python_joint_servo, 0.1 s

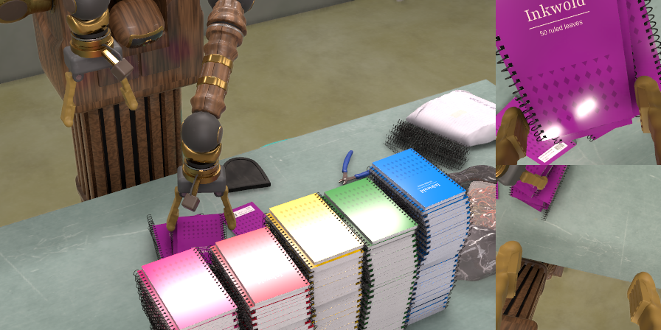R joints 155 9 16 97 -17 -61 20, 465 -197 361, 0 0 -100, 0 -100 0, 100. L joints 104 -19 28 52 -27 -55 17, 539 -45 103, -1 -2 -100, -41 -91 2, 100. Torso joints 408. Camera 1601 -531 1108, -70 39 -60, 47 88 1
right.servo_j([2.709, 0.157, 0.286, 1.700, -0.301, -1.061, 0.346])
right.gripper.move(0.100)
left.servo_j([1.821, -0.327, 0.493, 0.907, -0.472, -0.964, 0.295])
left.gripper.move(0.100)
torso.move(0.408)

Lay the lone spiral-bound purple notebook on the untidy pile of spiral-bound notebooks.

left.servo_j([1.849, -0.321, 0.501, 0.927, -0.466, -0.971, 0.296])
